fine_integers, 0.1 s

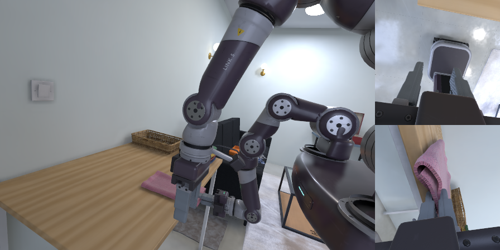R 447 -179 9, 100 2 -10, 10 -1 100, 9. L 377 175 203, 0 0 -100, -1 -100 0, 46. Base. Camera 262 519 463, 37 -91 -19, -90 -40 14
44690,-17882,917,12814,12896,11860,915,37706,17511,20339,31409,-149,59,4552,0,0,0

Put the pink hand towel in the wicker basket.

44658,-17926,945,12824,12925,11832,615,37709,17517,20337,31416,-146,75,4553,-13,8,-2
